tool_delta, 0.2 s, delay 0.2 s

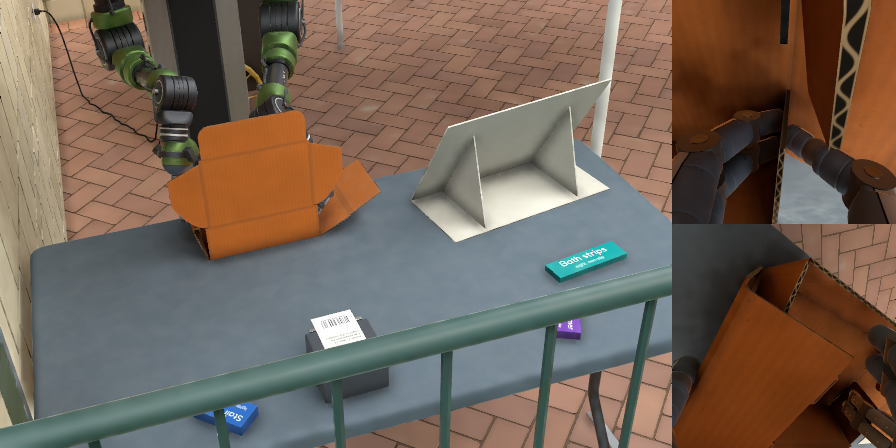R -348 1046 1656, 32 95 6, 52 -23 82, 123, tips 0 -72 144, 12 68 147, -12 68 146. L -110 1104 1656, 3 95 -30, 96 5 27, 0, tips 0 7 143, 12 -7 145, -12 -7 146. Base. Camera 1876, -3 57 82, 100 5 0

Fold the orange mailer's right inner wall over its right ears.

R517504497493499465496t500505502i500500500m500500500 L502501507500502500500t500474484i500521489m500523488 B500500500
